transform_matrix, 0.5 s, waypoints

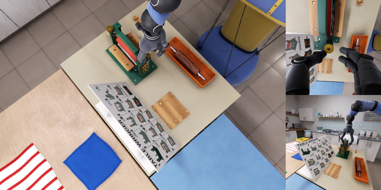R 739 -232 209, 0 0 -100, -98 19 0, 37, tips 0 -32 177, 15 28 178, -15 28 178. Base. Camera 1065 19 1107, -18 -18 -97, -63 77 -3
matrix: -0.190 -0.982 0.000 0.739 -0.982 0.190 -0.001 -0.232 0.002 0.000 -1.000 0.209; gripper: 0.037; thumb: 0.000 -0.032 0.177; index: 0.015 0.028 0.178; middle: -0.015 0.028 0.178
base: 0.000 0.000 0.000

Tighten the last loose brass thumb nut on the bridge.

matrix: -0.190 -0.982 -0.003 0.751 -0.982 0.190 0.003 -0.278 -0.003 0.003 -1.000 0.209; gripper: 0.031; thumb: 0.000 -0.025 0.176; middle: -0.015 0.027 0.178
base: 0.000 0.000 0.001
